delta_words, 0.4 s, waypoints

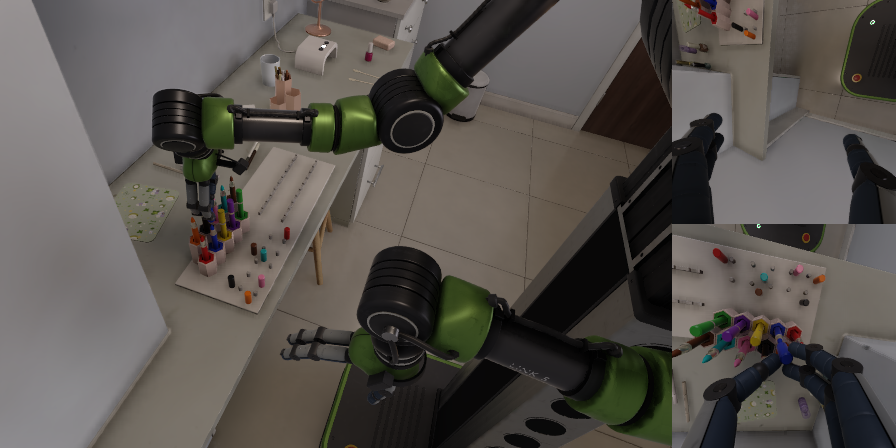R -188 616 563, -1 99 -12, -8 -12 -99, 3, tips 0 -11 145, 12 13 147, -12 5 145. L 61 579 234, -45 88 15, 84 47 -27, 126, tips 0 75 145, 12 -74 147, -12 -74 147. Base. Camera 785, 8 75 66, 99 -11 0

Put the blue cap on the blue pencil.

R left 3 down 17 tipaway 0 close 3t500504499i500494498m500500500 L right 0 tipaway 0 B500500500
